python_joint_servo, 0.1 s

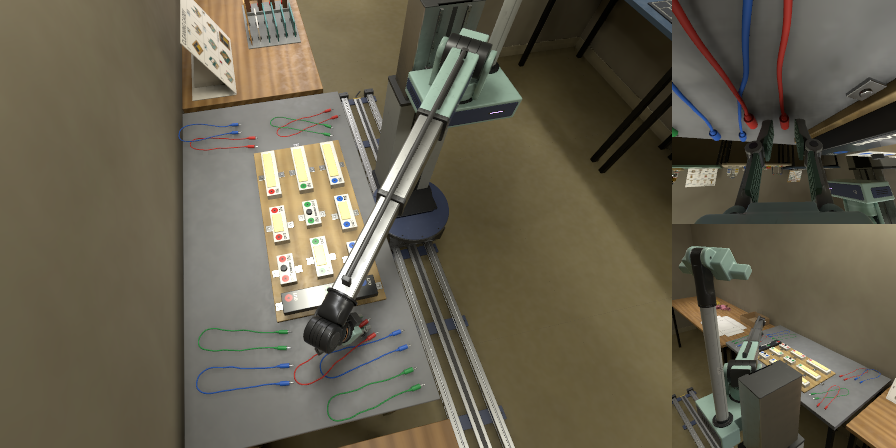R joints 40 82 274 265 17 -114 29, 751 -520 26, -23 54 -81, -92 -40 0, 27. Torso joints 705. Base. Camera 1033 -663 1096, -50 12 -86, 22 98 0
arm.servo_j([0.706, 1.436, 0.274, 0.265, 0.288, -1.996, 0.500])
arm.gripper.move(0.027)
torso.move(0.705)
base.move(0.000, 0.000, 0.000)

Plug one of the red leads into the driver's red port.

arm.servo_j([0.706, 1.436, 0.274, 0.265, 0.291, -1.996, 0.500])
